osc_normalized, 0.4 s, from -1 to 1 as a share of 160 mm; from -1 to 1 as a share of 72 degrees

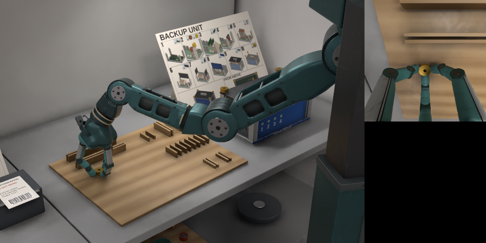R 324 543 24, 1 0 -100, 0 -100 0, 18, tips 0 -22 152, 18 10 152, -8 5 151. Base. Camera -926 557 816, 87 -17 -46, -19 -98 -1

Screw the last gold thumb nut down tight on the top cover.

[0.001, 0.003, 0.165, 0.000, 0.000, 0.000, 0.95, 0.000, 0.000, 0.000, 0.000, 0.000, 0.000, -0.008, 0.000, 0.004, 0.000, 0.000, 0.000]
